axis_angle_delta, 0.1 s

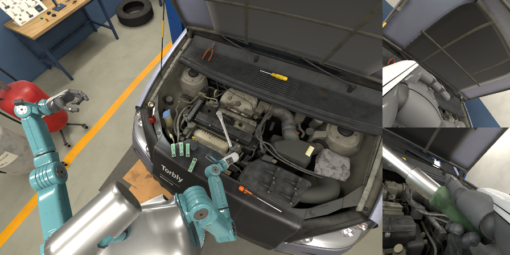R 251 -569 929, 35 -48 -80, -14 -87 46, 0, tips 65 100 72, 22 37 74, 5 33 65. L 531 37 1460, -73 -68 -1, -68 73 0, 25, tips 15 -19 124, 15 -74 125, 6 -43 74. Base. Camera -33 -241 2006, 46 -13 -88, -38 -92 -7

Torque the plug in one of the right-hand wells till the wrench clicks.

right position: 0.0 0.6 -0.4; rotation: -0.14 0.95 -0.26 4.6; thumb: -0.1 -0.4 0.8; index: 0.0 0.1 -0.8; middle: 0.0 0.6 -1.0
left position: 0.1 0.2 -0.1; rotation: -0.61 0.16 0.77 0.2; gripper: 2.5; thumb: 0.0 0.1 0.0; index: 0.0 0.1 0.0; middle: 0.0 0.0 -0.1
base: 0.0 0.0 0.0
